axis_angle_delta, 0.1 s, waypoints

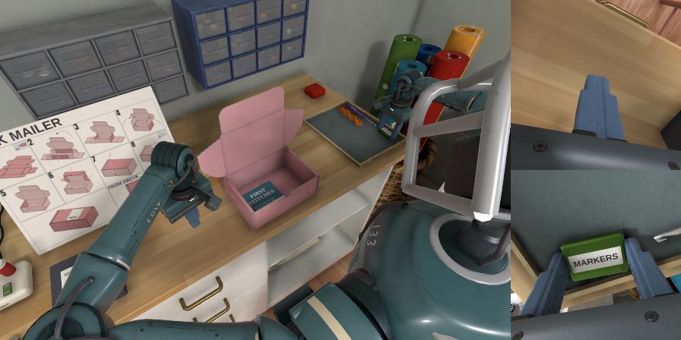R 466 -518 21, 0 1 -100, 99 -16 0, 54. L 422 273 141, -1 1 -100, -20 98 1, 0. Base. Camera 29 325 706, 59 -34 -73, -54 -84 -4

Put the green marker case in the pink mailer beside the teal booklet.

right position: 0.0 0.0 5.0; rotation: 0.13 -0.99 -0.03 0.1; gripper: 5.1
left position: 0.0 0.0 0.0; rotation: 0.08 -0.56 -0.82 0.8
base: 0.0 0.0 0.0
